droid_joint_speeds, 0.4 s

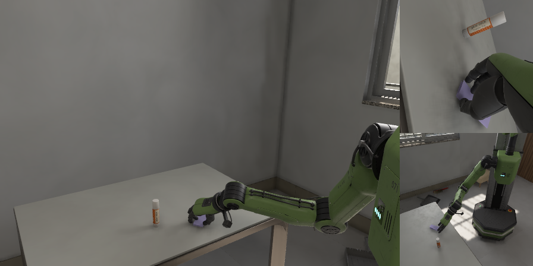R joints 6 34 98 -66 7, 517 -452 483, 1 -50 -87, 99 -12 8, 29, tips 16 47 121, 22 99 125, 4 83 125, -10 40 66. Torso joints 346. Camera 351 538 1101, 18 -94 -27, -98 -19 1

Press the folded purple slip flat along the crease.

[0.00, 0.00, 0.00, 0.00, 0.00, 0.74, -0.002, -0.007, 0.002, 0.000, -0.023, 0.002, 0.000, -0.012, 0.000, 0.000, 0.000, 0.000, 0.000]
